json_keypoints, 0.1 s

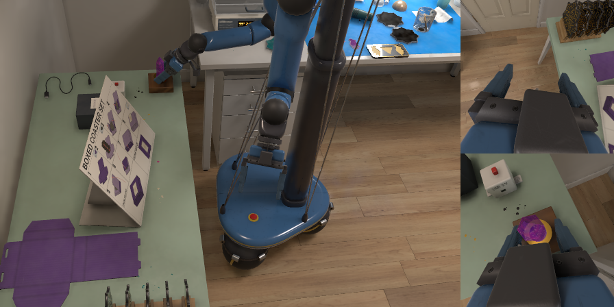R 497 -144 56, 67 -9 -74, -14 -99 0, 68. L 188 623 241, 18 65 -74, 96 -26 0, 94. Base. Camera 391 1484 1288, -9 -69 -72, -100 6 6
{"right": {"points": [416.4, -133.1, 144.7, 502.9, -100.6, 56.5, 490.9, -187.4, 56.3]}, "left": {"points": [166.9, 545.3, 329.8, 242.9, 607.9, 240.6, 132.9, 637.9, 240.8]}, "base": [0.0, 0.0, 0.000]}

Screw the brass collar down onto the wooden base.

{"right": {"points": [416.6, -154.2, 143.5, 491.7, -100.3, 55.3, 502.6, -187.3, 55.0]}, "left": {"points": [167.5, 545.5, 329.4, 243.5, 608.1, 240.2, 133.5, 638.1, 240.4]}, "base": [-0.1, 0.0, 0.000]}
